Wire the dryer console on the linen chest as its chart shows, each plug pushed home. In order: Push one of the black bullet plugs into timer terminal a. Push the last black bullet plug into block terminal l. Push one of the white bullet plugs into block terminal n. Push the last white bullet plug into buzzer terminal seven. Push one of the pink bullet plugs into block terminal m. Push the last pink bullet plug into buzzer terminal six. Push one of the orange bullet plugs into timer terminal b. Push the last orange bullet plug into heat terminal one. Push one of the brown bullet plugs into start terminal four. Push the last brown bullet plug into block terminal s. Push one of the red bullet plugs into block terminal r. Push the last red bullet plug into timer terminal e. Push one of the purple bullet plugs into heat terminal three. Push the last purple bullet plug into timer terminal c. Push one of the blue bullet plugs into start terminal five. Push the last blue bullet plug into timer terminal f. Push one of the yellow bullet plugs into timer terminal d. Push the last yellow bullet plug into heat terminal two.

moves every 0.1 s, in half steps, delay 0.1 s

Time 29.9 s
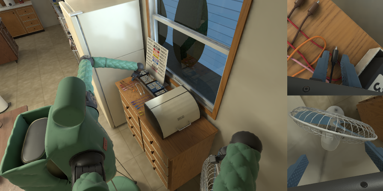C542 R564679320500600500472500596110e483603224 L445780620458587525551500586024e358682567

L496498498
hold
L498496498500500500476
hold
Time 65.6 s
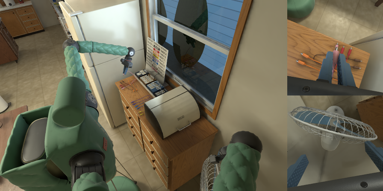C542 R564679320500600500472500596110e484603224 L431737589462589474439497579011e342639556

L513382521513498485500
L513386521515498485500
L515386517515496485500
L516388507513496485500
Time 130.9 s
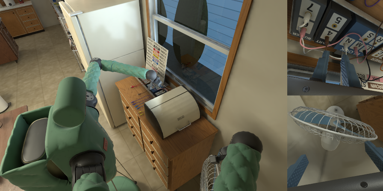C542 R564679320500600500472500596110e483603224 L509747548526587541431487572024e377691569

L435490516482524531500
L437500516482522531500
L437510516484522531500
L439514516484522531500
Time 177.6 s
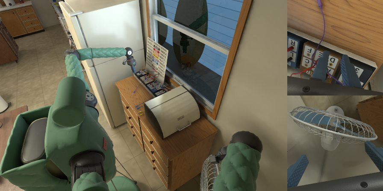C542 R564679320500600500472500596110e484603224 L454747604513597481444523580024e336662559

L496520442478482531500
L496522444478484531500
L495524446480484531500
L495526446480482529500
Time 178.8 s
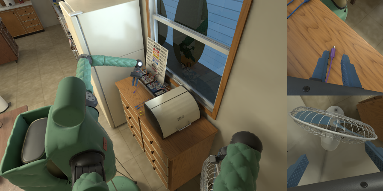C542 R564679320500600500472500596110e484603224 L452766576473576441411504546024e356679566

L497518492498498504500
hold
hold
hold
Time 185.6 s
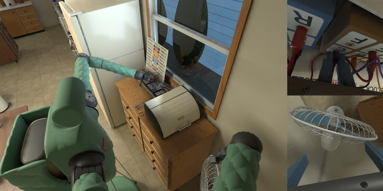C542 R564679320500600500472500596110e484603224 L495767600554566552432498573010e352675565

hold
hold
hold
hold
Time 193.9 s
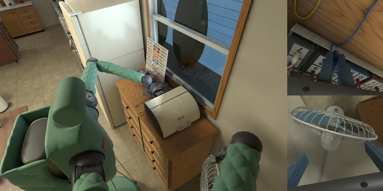C542 R564679320500600500472500596110e484603224 L494760536516594531421493561010e370691568

L546488529530492472500
L546490529530492472500e532526500
L546498529528492474500
L540506527523494477500
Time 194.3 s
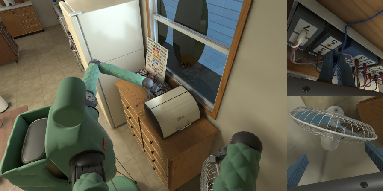C542 R564679320500600500472500596110e483603224 L504758543531581550417497555010e374695568

L527518520515496485500
L511522509
L500518500502500498500
L498508498
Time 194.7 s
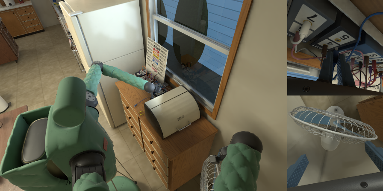C542 R564679320500600500472500596110e483603224 L510762547538571560415501553010e377699568

hold
hold
hold
hold
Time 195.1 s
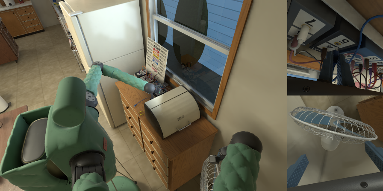C542 R564679320500600500472500596110e483603224 L510763547538571560415500553009e378700568

hold
L498502498502500500500
L496506498502500498500
L496508498502500498500
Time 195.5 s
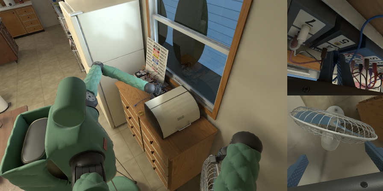C542 R564679320500600500472500596110e483603224 L510764547538570560415500553009e378700568

L496508498
L498508498
L498510500
L498512500
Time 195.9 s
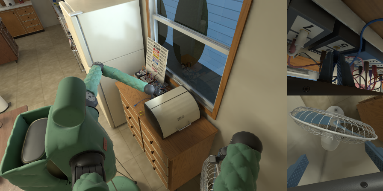C542 R564679320500600500472500596110e483603224 L510766547538569561415501553009e378701568

L498514500
L498518500
L498520500
L498518500
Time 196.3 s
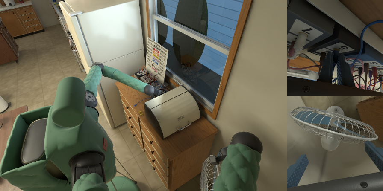C542 R564679320500600500472500596110e484602224 L510767547539569562415501553009e378702567

hold
hold
L498512500
L498508500
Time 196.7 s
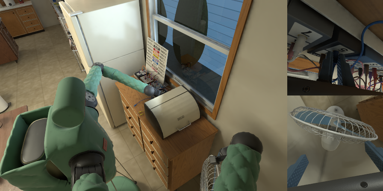C542 R564679320500600500472500596110e484602224 L510768547539568562415501553010e378702567

L498500500
L498496500
hold
hold
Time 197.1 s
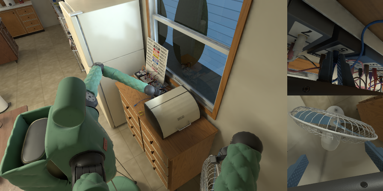C542 R564679320500600500472500596110e484603224 L510767547538570561415500553010e378702567

hold
hold
L498496498500500500514
hold
hold
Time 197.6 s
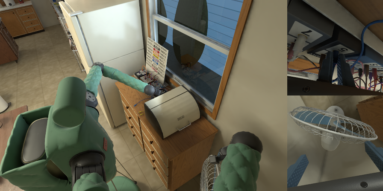C542 R564679320500600500472500596110e483603224 L510767547538570561415501553010e378702568

hold
hold
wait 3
L491478487
L483460477500500502500
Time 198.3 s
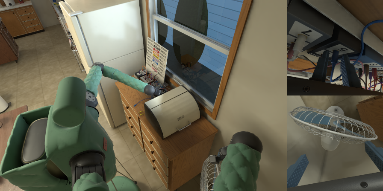C542 R564679320500600500472500596110e483603224 L510767547538570561415500553024e378702567

L478444469490502507500
L476442468479502517500
L473438476471502522500
L473438480468504524500
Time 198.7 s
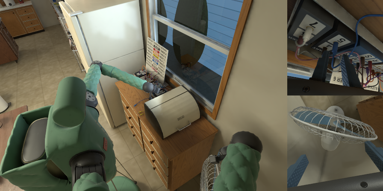C542 R564679320500600500472500596110e483603224 L506758542535576555416500554024e376697568

L465442484466504526500
L457450485466504526500
L447464485466504526500
L439478486466502526500
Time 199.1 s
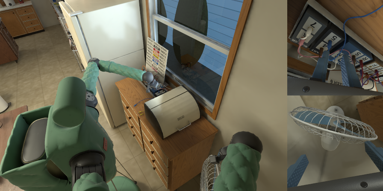C542 R564679320500600500472500596110e483603224 L500747538521591536417497556024e372690569

L435494484466502524500
L435502484466504524500
L435512484466504526500
L437518484466504526500
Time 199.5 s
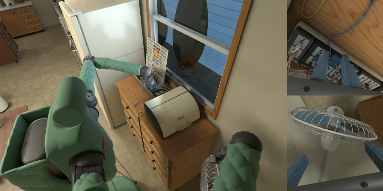C542 R564679320500600500472500596110e483603224 L487745535506599514419497559024e364683568

L439522486466502526500
L441524486466502526500
L441528484466504526500
L443530484466504526500
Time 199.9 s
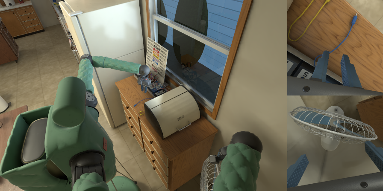C542 R564679320500600500472500596110e484603224 L475750533488599490421496562024e360680567

L447530485468504524500
L447536485466504526500
L453538485468504524500
L457544485468504526500
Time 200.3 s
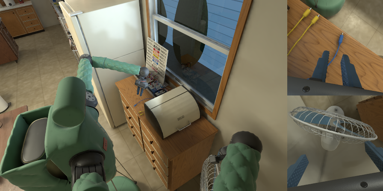C542 R564679320500600500472500596110e484603224 L464757530470590468424497565024e358680567

L467546488468502524500
L473550486468502524500
L483546489479502517500
L489538491490502507500
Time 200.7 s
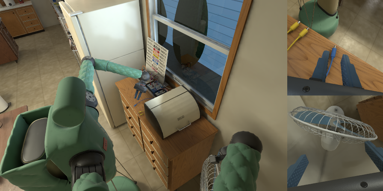C542 R564679320500600500472500596110e484603224 L457766528457576452425499566024e362686567

L494518494
L496504496
hold
hold
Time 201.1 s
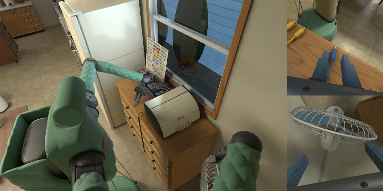C542 R564679320500600500472500596110e483603224 L455773527452570447426500567024e364689568

L494510494
L491524489502502500500
L489530485
L489528485502502500500
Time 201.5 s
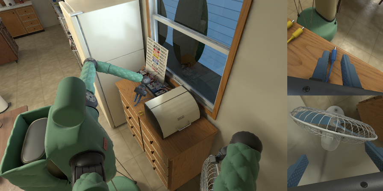C542 R564679320500600500472500596110e484603224 L455776526452570447426500568024e364690567

L491520489
L493514492
L496506494
hold
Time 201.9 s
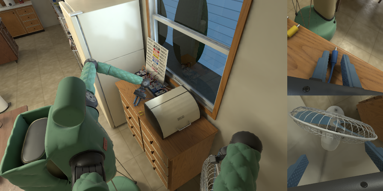C542 R564679320500600500472500596110e484603224 L453781524451570448427499568024e365691567

hold
L498498498500500498476
hold
hold
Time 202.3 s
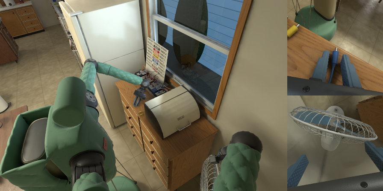C542 R564679320500600500472500596110e484603224 L453781524452571448427500568024e365691567

hold
hold
hold
hold
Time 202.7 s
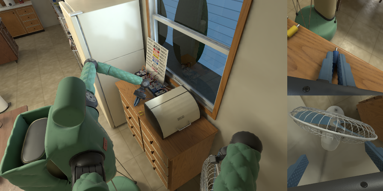C542 R564679320500600500472500596110e484603224 L453781524452570448427500568011e365691567

hold
L498476500504500496500
L500454502508502493500
L507438514517502483500
L514438531524502475500
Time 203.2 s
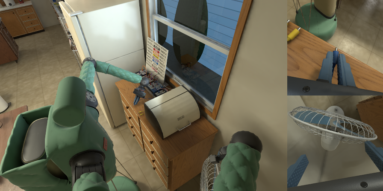C542 R564679320500600500472500596110e484603224 L453776525454574452427500569011e363688567

L519444547526502472500
L524454558526504472500
L528464564526504470500
L530470566528504470500
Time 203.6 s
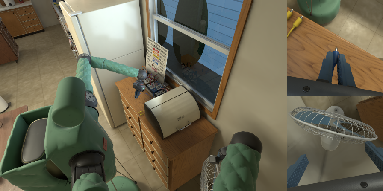C542 R564679320500600500472500596110e484603224 L458766535469589467429502570011e356678566

L530474568528502470500
L530474568528502470500e478486495
L530474568528502472500e482486493
L532472570528504470500e480488495
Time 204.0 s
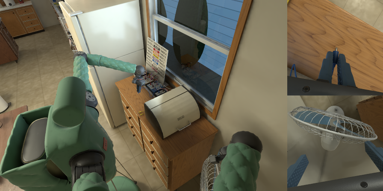C542 R564679320500600500472500596110e484603224 L464761549488598485431503572011e350671565

L532474572528504470500e482482493
L534472572530504468500e480482493
L530478570530504470500e484488493
L530470570528502470500e484484493
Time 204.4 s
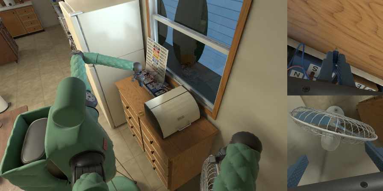C542 R564679320500600500472500596110e484603224 L470757562506600502433503574011e345666563

L530474570528502470500e488492495
L530476568528504470500
L530478568528504470500
L530486568526502470500
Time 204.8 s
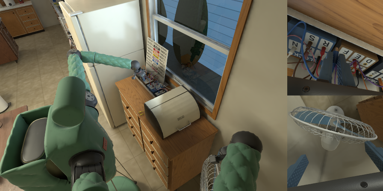C542 R564679320500600500472500596110e484602224 L477751579530593523436502577011e341663561

L532498568528502470500
L528518562528502472500
L519540545526502472500
L509554523522504475500
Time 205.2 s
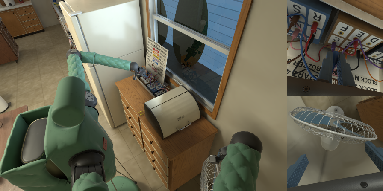C542 R564679320500600500472500596110e484602224 L484753593548579539437500578010e340663561

L502550506
L498538498504500494500
L498522496
L498508496
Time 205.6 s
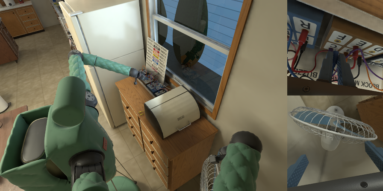C542 R564679320500600500472500596110e484602224 L485763595556571543438500579011e342665562

L498500498
L498498498
hold
hold
L498500496500500498500
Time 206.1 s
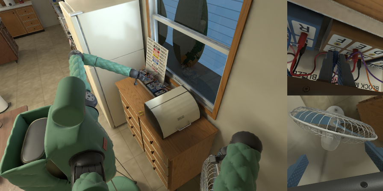C542 R564679320500600500472500596110e484602224 L485763595555571544438500579011e342666562

L498506496
L498508496502500498500
L498508498502500498500
L498508498
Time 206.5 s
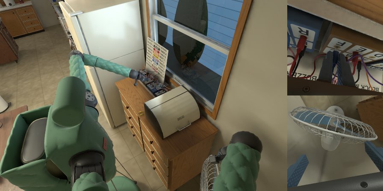C542 R564679320500600500472500596110e484602224 L485765594556570544438500579011e342666562

L498510498
L498510498
L498514498
L498516498
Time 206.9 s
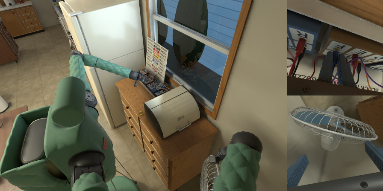C542 R564679320500600500472500596110e484602224 L484766594557569545438501579011e343667562

L498520498
hold
hold
L498504498
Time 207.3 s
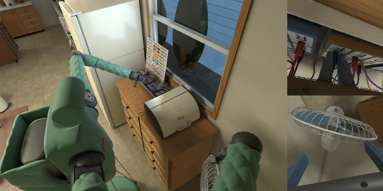C542 R564679320500600500472500596110e484602224 L485768594557568545438501579010e343668562

L498498498
L498496498
hold
hold
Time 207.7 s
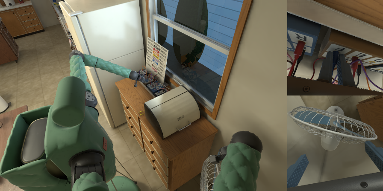C542 R564679320500600500472500596110e484602224 L485768594557570544438501579010e343667562

hold
L498496498500500500514
hold
hold
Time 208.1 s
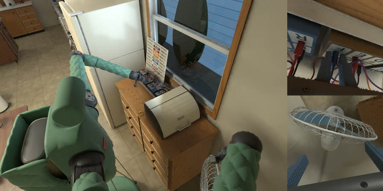C542 R564679320500600500472500596110e484602224 L485768594557570544438501579024e343667562

hold
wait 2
L489476487
L477458479500500502500
L475450476498502506500
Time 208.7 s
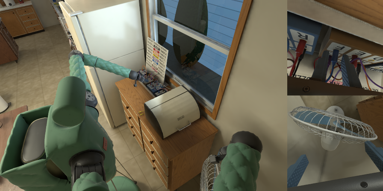C542 R564679320500600500472500596110e484602224 L483765593557570544438501579024e342666562

L479456477493502512500
L481460477491502515500
L484458475489502517500
L486446461487504523500
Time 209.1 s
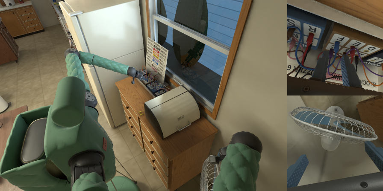C542 R564679320500600500472500596110e484602224 L479757589551576540439499579024e338660560

L488438443482506531500e502498500
L487442423478506535500
L488460409478506537500
L490478405480506537500
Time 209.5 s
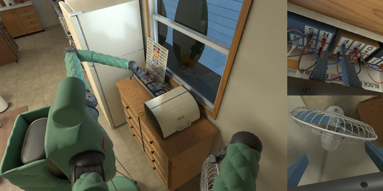C542 R564679320500600500472500596110e484603224 L477746577535590527442497582024e337657559

L490490401480506537500
L490500401478504537500
L490504401478504537500
L490510403480506537500
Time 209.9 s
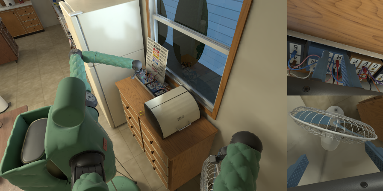C542 R564679320500600500472500596110e484603224 L475745557511599513447495584024e344664562

L488514403480506537500
L488520405480506537500
L490524407480504537500
L492528405478504537500
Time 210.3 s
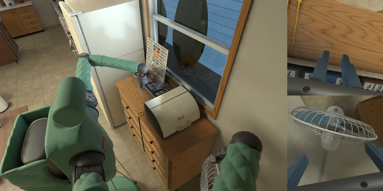C542 R564679320500600500472500596110e484603224 L473748540489599500451495587024e356676566

L492528407480504537500
L490530409480506537500e586580505
L490530409480506535500
L489536413480506535500
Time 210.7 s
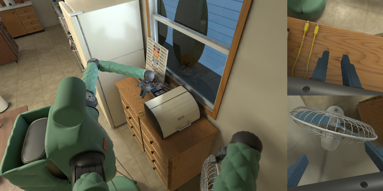C542 R564679320500600500472500596110e484603224 L471755520461591485456496590024e371692568

L487546417478506537500
L488552439480504533500
L487558455484504529500
L486552475489502519500
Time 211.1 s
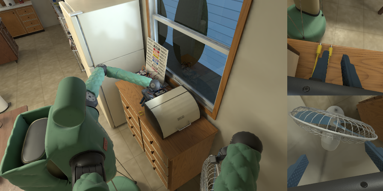C542 R564679320500600500472500596110e483602224 L469763506442578476460499592024e384706567

L489540487493502510500
L492520498
L496506498
hold
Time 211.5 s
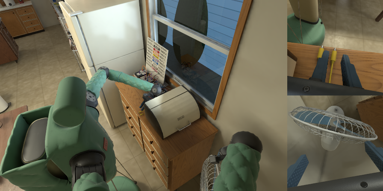C542 R564679320500600500472500596110e483603224 L467772503435571472462500592024e387712565

hold
hold
hold
L498498500
hold
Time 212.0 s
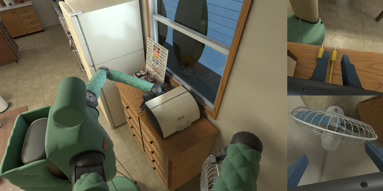C542 R564679320500600500472500596110e483603224 L467773503435571473462500592024e387712565

L498498500
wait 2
L494510498
L490524495
L486532493
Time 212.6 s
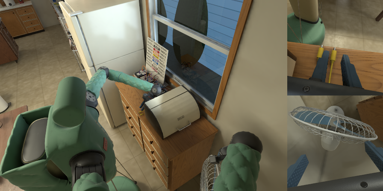C542 R564679320500600500472500596110e483603224 L467773503435571473461500592024e387713565

L486530493
L488524495502500502500
L492514496
L494508498
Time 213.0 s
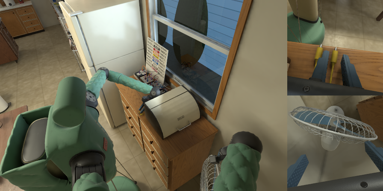C542 R564679320500600500472500596110e483603224 L464780502434570473461500592024e386714565

hold
hold
L498498498500500498476
hold
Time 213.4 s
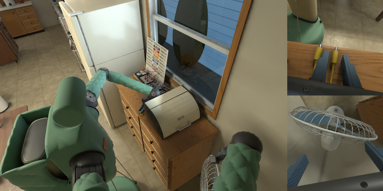C542 R564679320500600500472500596110e483603224 L464781502434570473461499592024e386715565

hold
hold
hold
hold
L498476502500500496500
